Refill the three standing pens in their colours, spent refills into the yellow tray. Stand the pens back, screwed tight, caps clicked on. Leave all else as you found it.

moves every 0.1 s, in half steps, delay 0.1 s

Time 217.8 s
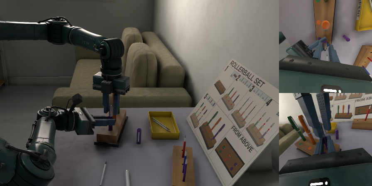C523 R482614467588519544545500411013e447597368 L480608464500600501586501450023e426552516

L500500500500616500500
L500500500500616500500
L500500500500614502500
L500500500500614502500
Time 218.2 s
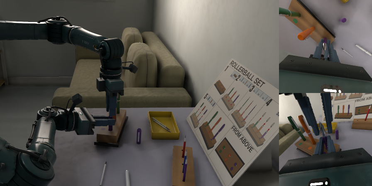C523 R482614467588519544545500411013e447597368 L480608464499600501521501402023e426551516

L500500500500608500500
L500500500500570500500
hold
hold
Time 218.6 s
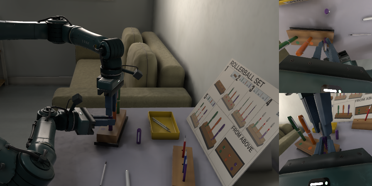C523 R482614467588519544545500411013e447597368 L480608464500600501469501405023e426551516

hold
L500500500500500500477
hold
hold
hold
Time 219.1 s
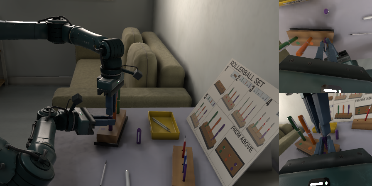C523 R482614467588519544545500411013e447597368 L480608464500600501469501405011e426551516

hold
hold
L500500498500474500500
L500500498500430500500
L500500498500398500500
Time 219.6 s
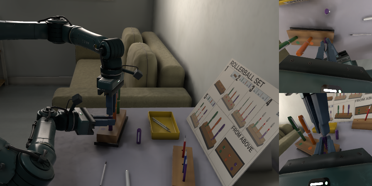C523 R482614467588519544545500411013e447597368 L480608464499600501482501402011e426551515

L500500498500386498500
L500500498500384498500
L500500498500384498500
L500500498500384498500
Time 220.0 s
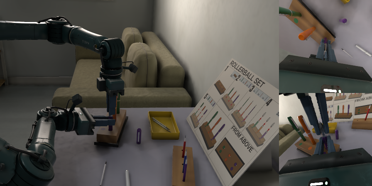C523 R482614467588519544545501411013e447597368 L480608464499600501559501420011e426552516

L500500498500384498500
L500500498500384498500
L501500496500384498500
L501500496500384498500
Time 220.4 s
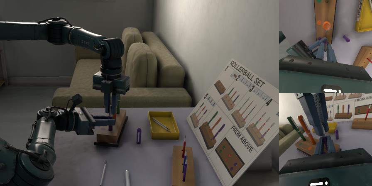C523 R482614467588519544545501411013e447597368 L480608464499600501600501490011e426553516

L501500496500384498500
L503500497500384498500
L503500497500384498500
L503500497500384498500
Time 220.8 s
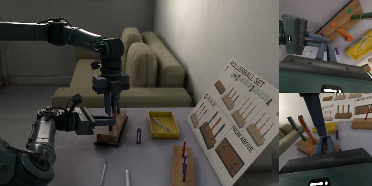C523 R482614467588519544545501411013e447597368 L480608464499600501574500567011e426553516

L503500497500384498500
L502500499500384498500
L504500499501384496500e500494502
L504500499501384496500
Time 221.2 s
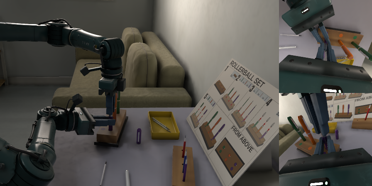C523 R482614467588519544545501411013e447597368 L480608464499600500500500600011e426554516

L504500499502384499500
L504500499502384499500
L504500501502384499500
L502500500500384498500
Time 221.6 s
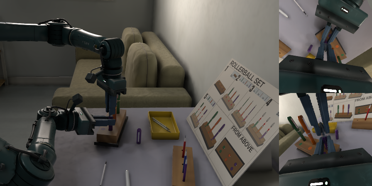C523 R482614467588520544545501411013e447597368 L480608463499600501426499567011e426554515

L502500500500382498500
L502500500502382499500
L502500500502384499500
L502500500502410499500
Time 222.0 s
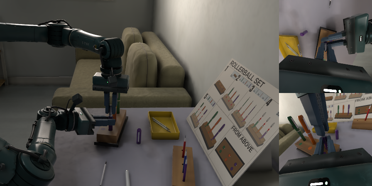C523 R482614467588519544545500411013e447597368 L480608463499600500401499489011e426555516

L502500500500454500500
hold
hold
L500500500500500498512
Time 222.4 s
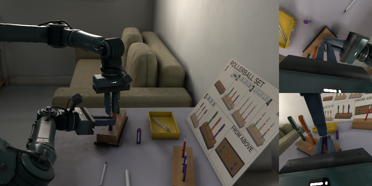C523 R482614467588520544545500411013e447597368 L480608464499600500409499459011e426555515

hold
hold
hold
L500500500500508500500
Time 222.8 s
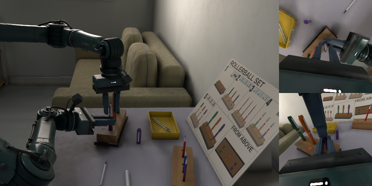C523 R482614467588519544545500411013e447597368 L480608464500600500409500459023e426555516

L500500500500548502500
L500500500500590502500
L500500500500610500500
L500500500500614500500
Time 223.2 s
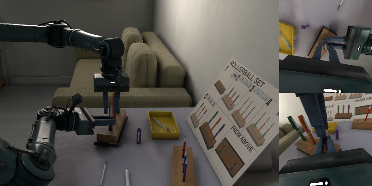C523 R482614467588519544545500411013e447597368 L480608464499600500400499501023e426555516

L500500500500614500500
L500500500500616502500
L500500500500616502500
L500500500500616502500
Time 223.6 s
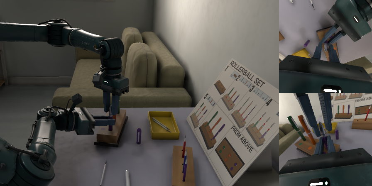C523 R482614467588519544545500411013e447597368 L480608464499600501434499575023e426554515

L500500500498614500500
L500500500498614500500
L500500500500616500500
L500500500500616500500
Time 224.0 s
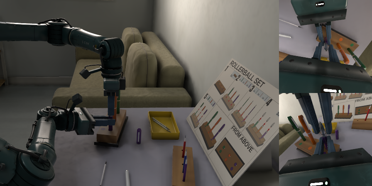C523 R482614467588519544545500411013e447597368 L480608464500600501511500599023e426553516

L500500500500614502500
L500500500500614502500
L500500498498616501500
L500500500498616500500
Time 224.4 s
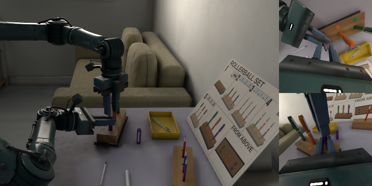C523 R482614467588519544545500411013e447597368 L480608464499600501581500558023e426552515

L500500500500614500500
L500500500500616500500
L500500500500616502500
L500500500500616502500
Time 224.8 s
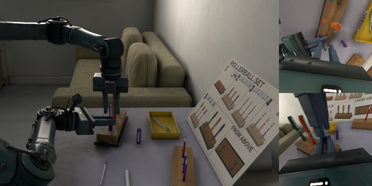C523 R482614467588519544545500411013e447597368 L480608464500600501598500478023e426552516

L500500500500614502500
L500500500500614502500
L500500500498614500500
L500500500498616500500
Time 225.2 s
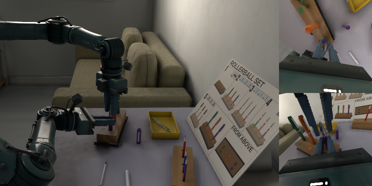C523 R482614467588519544545500411013e447597368 L480608464499600501550501413023e426551516

L500500500500616500500
L500500500500608500500
L500500500500568500500
L500500500500526500500
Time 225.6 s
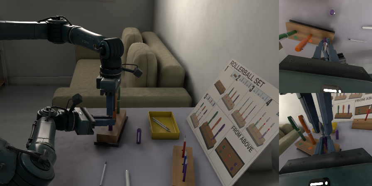C523 R482614467588519544545500411013e447597368 L480608464500600500474500403023e426551516

hold
hold
L500500500500500500477
hold
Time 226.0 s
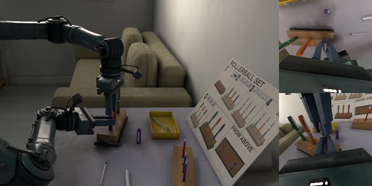C523 R482614467588519544545500411013e447597368 L480608463500600500469500405021e426551516

hold
hold
L500500498
hold
L500500498500492502500
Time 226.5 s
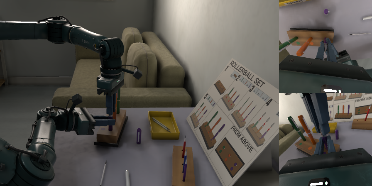C523 R482614467588519544545500411013e447597368 L480608464500600501469501405011e426551516

L500500498500454500500
L500500498500412500500
L500500498500388500500
L500500498500384498500
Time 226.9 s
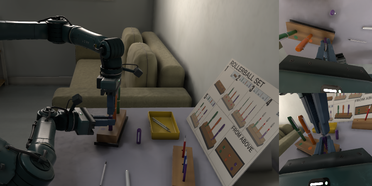C523 R482614467588519544545501411013e447597368 L480608464499600500511501401011e426551516

L500500498500384498500
L500500498500384498500
L500500498500384500500
L500500498500382500500
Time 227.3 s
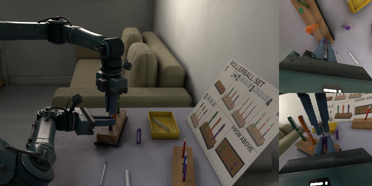C523 R482614467588519544545501411013e447597368 L480608464500600501581501441011e426552516

L500500498500384498500
L501500496502384499500
L501500496500384498500
L501500496500384498500
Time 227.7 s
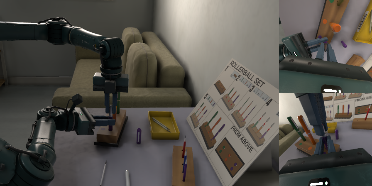C523 R482614467588519544545501411013e447597368 L480608464499600501598501521011e426553516

L503500497500384498500
L503500497500382498500
L503500497500384498500
L502500499500384498500
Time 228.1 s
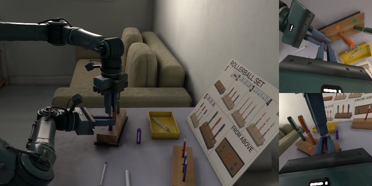C523 R482614467588519544545501411013e447597368 L480608464499600501550500587011e426553516

L504500499500384498500
L504500499500382498500
L504500499503382497500e500498498
L504500499503382497500
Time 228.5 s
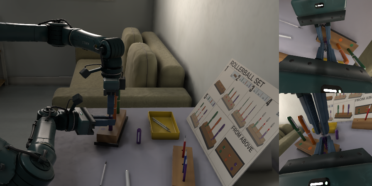C523 R482614467588520544545501411013e447597368 L480608464499600500469499595011e426554515

L504500501502384499500
L502500500500384498500
L502500500502384499500
L502500500502384499500
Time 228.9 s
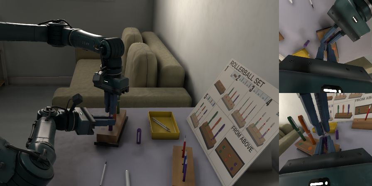C523 R482614467588519544545500411013e447596368 L480608464499600500409499541011e426555515

L502500500502384499500
L502500500500392498500
L502500500500430500500
hold
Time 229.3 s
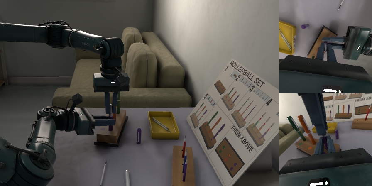C523 R482614467588519544545500411013e447596368 L480607464500600500407500464011e426556515

hold
hold
L500500500500500498512
hold
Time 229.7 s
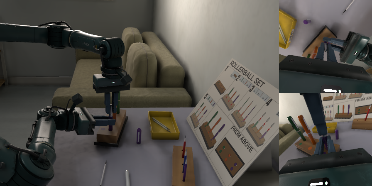C523 R482614467588519544545500411013e447596368 L480607464499600500408500460011e426556515

hold
hold
L500500500500524500500
L500500500500570502500
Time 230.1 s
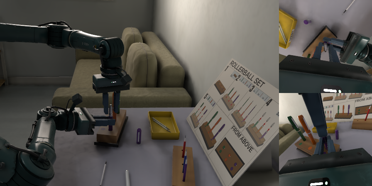C523 R482614467588519544545500411013e447596368 L480607464500600500406500465023e426556515

L500500500500602502500
L500500500500614500500
L500500500500616500500
L500500500500616502500
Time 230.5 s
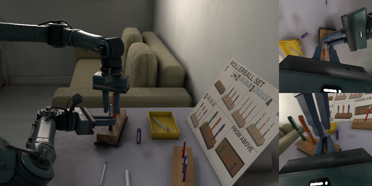C523 R482614467588519544545500411013e447596368 L480607464500600501409499542023e426555515

L500500500500614502500
L500500500498614500500
L500500500498616500500
L500500500500616500500
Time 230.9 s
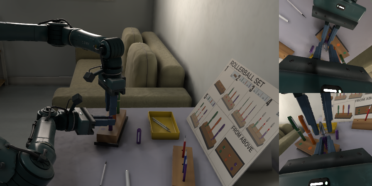C523 R482614467588519544545500411013e447596368 L480608464500600500470500595023e426554516

L500500500500614502500
L500500500500614502500
L500500500500616502500
L500500500498616500500
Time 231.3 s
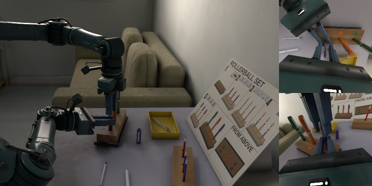C523 R482614467588519544545500411013e447596368 L480608464499600501551500586023e426553515

L500500500498614500500
L500500500500614500500
L500500498500616500500
L500500498500616502500
